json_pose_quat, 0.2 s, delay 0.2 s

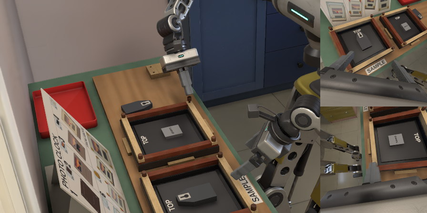R 354 -196 95, 0 62 -79, 100 0 0, 0. L 388 213 143, 45 -46 -77, -71 -71 0, 110. Base. Camera 872 1083 955, -26 -79 -55, -93 36 -8
{"right": {"position": [0.354, -0.196, 0.095], "rotation": [0.230, -0.668, -0.669, -0.231], "gripper": 0.000}, "left": {"position": [0.388, 0.213, 0.143], "rotation": [0.131, 0.868, -0.360, 0.316], "gripper": 0.110}, "base": [0.000, 0.000, 0.000]}

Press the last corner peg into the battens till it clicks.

{"right": {"position": [0.354, -0.197, 0.072]}}
